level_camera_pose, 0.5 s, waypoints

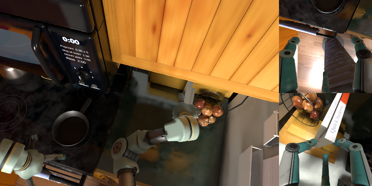R 206 839 372, 20 71 68, -96 0 28, 48, tips 0 -34 146, 27 16 145, -27 16 145. L -353 833 109, 0 100 0, 88 0 48, 142, tips 0 82 147, 71 -41 147, -71 -41 147. Camera 1089, 1 89 46, 100 -1 0
R552710343520571568404500528048t500500500i500500500m500500500 L412708277500600500588500548142t500500500i500500500m500500500

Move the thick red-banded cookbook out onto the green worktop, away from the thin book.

R555716355520571568404500528050t500499501i503502501m497502501
